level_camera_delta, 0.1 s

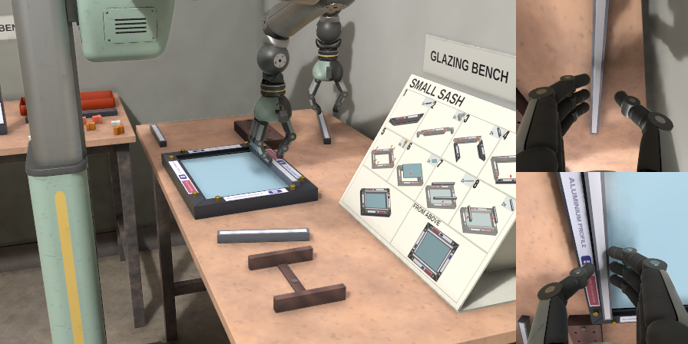R 31 488 1425, -1 100 0, -95 0 -32, 19, tips 0 -19 145, 23 17 147, 0 18 146, -23 18 147. L 205 477 1817, 0 100 0, 100 -1 -2, 34, tips 0 27 145, 23 -25 146, 0 -25 146, -23 -25 146. Base. Camera 548, 0 35 94, 100 1 0

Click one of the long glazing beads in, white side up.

R500499499499500500495t500500500i500496500m500496500r500496500 L500500500500500500501t500500500i500500500m500501500r500501500 B500500500
